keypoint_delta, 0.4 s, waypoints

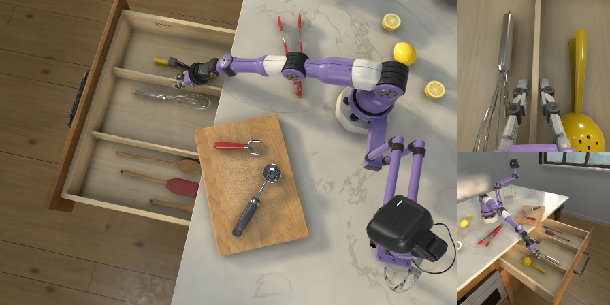R -183 1112 527, -65 74 13, 13 -6 99, 15. Camera 1161, -1 97 24, 100 1 0

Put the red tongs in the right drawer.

R500495499498500488500498513
